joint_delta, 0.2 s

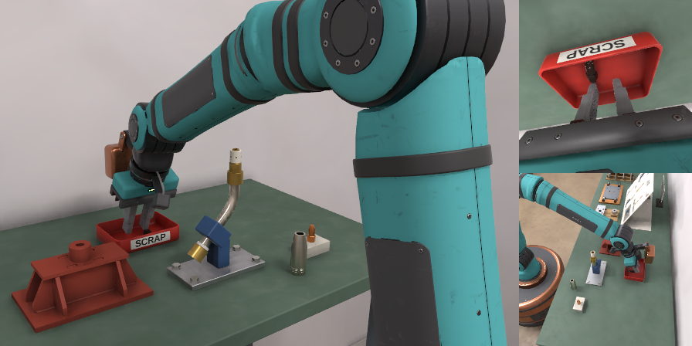R joints 2 10 104 5 42 -11, 822 -10 828, 40 5 -91, -11 99 0, 25. Camera -84 340 1222, 78 -55 -29, -56 -82 3

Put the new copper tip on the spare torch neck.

R501495488497517500500
